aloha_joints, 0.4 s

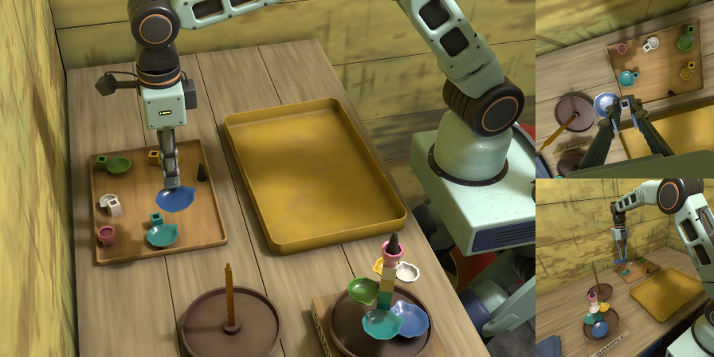R joints -8 30 -8 73 4 77 1, 592 30 971, 1 0 -100, -1 -100 0, 18. Torso joints 228. Base. Camera 640 933 1746, -17 -73 -66, -97 23 0
[-0.137, 0.532, -0.133, 1.268, 0.072, 1.336, 0.019, 0.13, 0.228, 0.000, 0.000, 0.000]

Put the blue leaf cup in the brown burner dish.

[-0.333, 0.497, -0.242, 1.257, 0.121, 1.390, 0.798, 0.00, 0.228, 0.000, 0.000, 0.000]
